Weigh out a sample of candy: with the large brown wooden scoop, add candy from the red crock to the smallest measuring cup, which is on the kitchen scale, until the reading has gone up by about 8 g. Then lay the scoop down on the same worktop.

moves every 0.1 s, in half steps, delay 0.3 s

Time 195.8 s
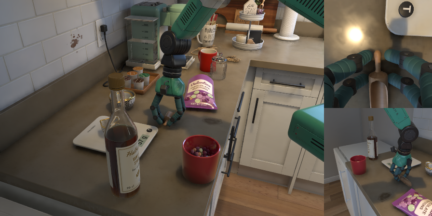C529 R504622444490598482404496529013t518487646i518516646m482521647r482479647e553505428

Rt500504498i500493497m500491497r500509497
Rt500501500i500498500m500495500r500505500
Rt500501500i500498500m500497499r500503499
Rt500504499i500494498m500491497r500509497
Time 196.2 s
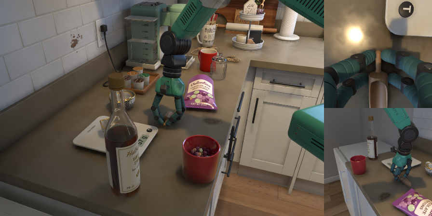C529 R504622444490598482404496529005t518490646i518512646m482521647r482479647e553505428

Rt500508496i500488494m500485494r500516494
Rt500509495i500487493m500483493r500517493
Ri500489495m500484494
Rt500506497
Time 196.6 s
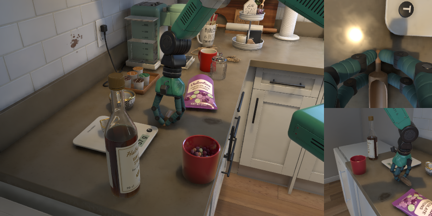C529 R504622444490598482404496529000t518492646i518508646m482519647r482480647e553505428

Rr500516494
hold
hold
R500488500
